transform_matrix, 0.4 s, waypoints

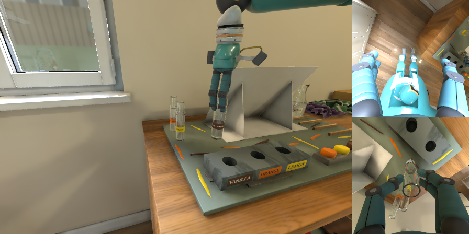R 347 -425 187, 5 -9 -99, -24 96 -10, 26, tips 0 -22 145, 12 21 147, -12 21 147. L 440 -21 428, 1 0 -100, 0 -100 0, 126, tips 0 75 145, 12 -74 147, -12 -74 147. Base. Head -46 21. Camera 173 -67 291, 65 -67 -36, -72 -70 0
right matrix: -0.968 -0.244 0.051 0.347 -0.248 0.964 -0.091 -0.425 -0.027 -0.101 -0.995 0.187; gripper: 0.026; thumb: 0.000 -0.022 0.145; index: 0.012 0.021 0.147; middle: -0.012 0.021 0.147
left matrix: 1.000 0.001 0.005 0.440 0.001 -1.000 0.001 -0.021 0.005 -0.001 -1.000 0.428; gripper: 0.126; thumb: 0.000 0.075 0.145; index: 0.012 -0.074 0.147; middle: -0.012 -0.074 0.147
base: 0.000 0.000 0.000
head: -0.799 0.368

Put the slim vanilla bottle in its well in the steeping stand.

right matrix: -0.947 -0.321 0.006 0.288 -0.321 0.947 -0.014 -0.384 -0.001 -0.015 -1.000 0.187; gripper: 0.012; thumb: 0.000 -0.006 0.139; index: 0.012 0.007 0.143; middle: -0.012 0.008 0.143
left matrix: 1.000 0.000 0.000 0.439 0.000 -1.000 0.000 -0.021 0.000 0.000 -1.000 0.429
head: -0.797 0.366
